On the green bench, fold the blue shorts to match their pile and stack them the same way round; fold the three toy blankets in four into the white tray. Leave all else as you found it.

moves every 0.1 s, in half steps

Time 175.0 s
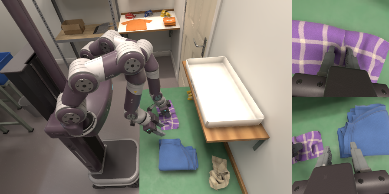C548 R511691361562579501501500400045e483577363 L524725412534594506515500401027e490602414

L499500502500500500492
hold
hold
hold
L497500501500500500494
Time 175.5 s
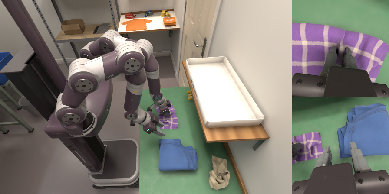C548 R511691361562579501501500400045e483577363 L524725412534594506515500401019e490602414

hold
hold
hold
L497500501498500499494
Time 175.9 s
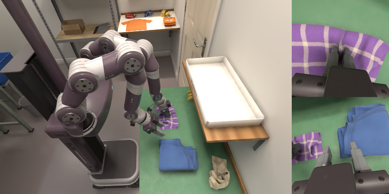C548 R511691361562579501501500400045e483577363 L524725412534594506515500401014e490602414

hold
L499500502500500500500
hold
L497500501500500500495
